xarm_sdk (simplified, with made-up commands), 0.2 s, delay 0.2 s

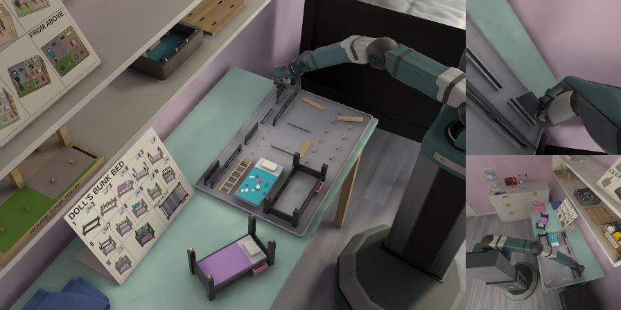R -98 -738 69, -26 -4 -97, 12 -99 0, 0, tips 15 40 124, 24 54 126, 6 55 125. Base. Camera 1321 108 1508, -52 -41 -75, -61 79 -1
arm.set_servo_cartesian([-97.8, -737.8, 69.0, 179.7, 15.1, 6.8])
arm.set_gripper_position(0)
arm.move_thumb(14.8, 39.8, 123.9)
arm.move_index(23.6, 54.1, 125.7)
arm.move_middle(5.6, 54.6, 124.5)
base.move(0.0, 0.0, 0.0)

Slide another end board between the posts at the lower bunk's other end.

arm.set_servo_cartesian([-98.3, -737.6, 146.3, 179.9, 15.0, 6.9])
arm.set_gripper_position(5)
arm.move_thumb(17.1, 59.0, 115.8)
arm.move_index(21.2, 43.4, 121.5)
arm.move_middle(5.2, 46.0, 119.9)
base.move(-0.2, 0.0, 0.0)
